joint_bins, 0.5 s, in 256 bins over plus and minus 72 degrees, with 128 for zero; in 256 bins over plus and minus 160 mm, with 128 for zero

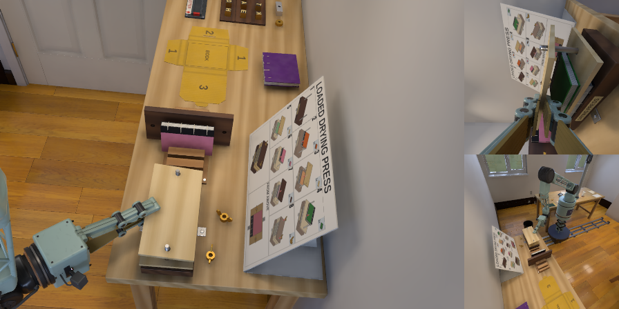R joints 71 64 129 -21 -97 90, 417 -773 108, 63 -77 -9, 0 12 -99, 7. Torso joints 155. Base. Camera -70 -893 995, 60 -6 -80, 3 -100 10

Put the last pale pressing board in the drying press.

128 128 128 128 129 129 32 128 128 128 128
